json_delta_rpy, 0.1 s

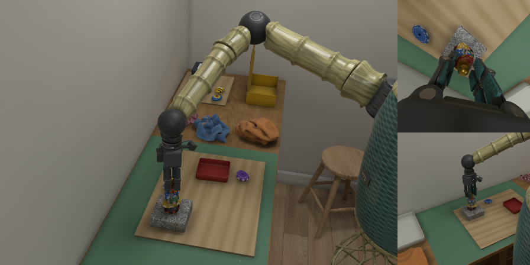R 753 -176 179, 0 0 -100, -15 99 0, 38. Camera 695 935 1112, -2 -83 -55, -100 0 3

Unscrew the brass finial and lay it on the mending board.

{"arm": {"rotation": {"roll": 0.0, "pitch": 0.0, "yaw": -11.2}}}
